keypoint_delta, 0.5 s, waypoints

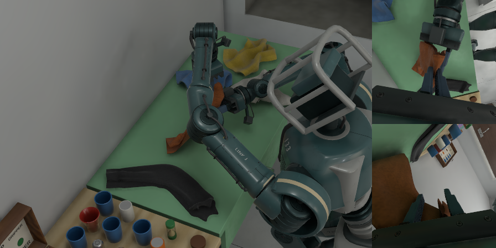R -42 1256 1377, -86 1 -51, 47 -40 -79, 45. L -25 1167 1394, 0 100 0, 51 0 -86, 7. Base. Camera 2174, -6 68 73, 100 8 0

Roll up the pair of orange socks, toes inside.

R500500500 L499529499497500504502500497 B501500500
